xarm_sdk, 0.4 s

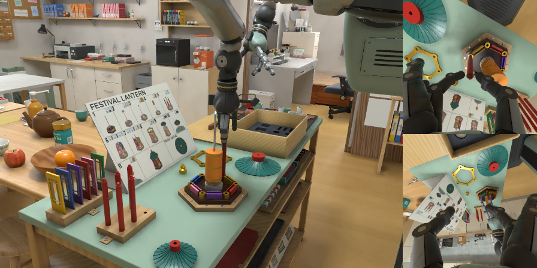R 503 -395 1127, 11 48 -87, -97 24 1, 59, tips 0 -39 145, 23 102 130, 0 37 146, -23 102 129. L 445 -81 968, 1 -2 -100, -31 95 -2, 20, tips 0 20 144, 23 -88 140, 0 -17 146, -23 -88 140. Base. Camera 78 792 1310, 43 -84 -33, -89 -46 1
right.set_servo_cartesian([503.2, -395.1, 1126.9, 179.2, 29.7, -104.4])
right.set_gripper_position(396)
right.move_thumb(0.0, -39.0, 144.6)
right.move_index(23.0, 102.1, 129.7)
right.move_middle(0.0, 37.4, 146.4)
right.move_ring(-23.0, 102.4, 129.3)
left.set_servo_cartesian([445.4, -80.8, 968.0, -178.9, 0.3, -161.9])
left.set_gripper_position(133)
left.move_thumb(0.0, 20.2, 144.0)
left.move_index(23.0, -87.7, 140.0)
left.move_middle(0.0, -17.3, 146.0)
left.move_ring(-23.0, -87.7, 140.0)
base.move(0.0, 0.0, 0.0)

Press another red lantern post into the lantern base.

right.set_servo_cartesian([503.2, -394.9, 1127.0, 179.2, 29.7, -104.4])
right.move_thumb(0.0, -39.5, 144.7)
right.move_index(23.0, 101.7, 130.1)
right.move_ring(-23.0, 102.3, 129.8)
left.set_servo_cartesian([449.8, -86.9, 1000.7, -179.0, 0.2, -161.5])
left.set_gripper_position(153)
left.move_thumb(0.0, 21.2, 145.0)
left.move_index(23.0, -102.6, 129.5)
left.move_middle(0.0, -19.3, 147.0)
left.move_ring(-23.0, -102.5, 129.5)
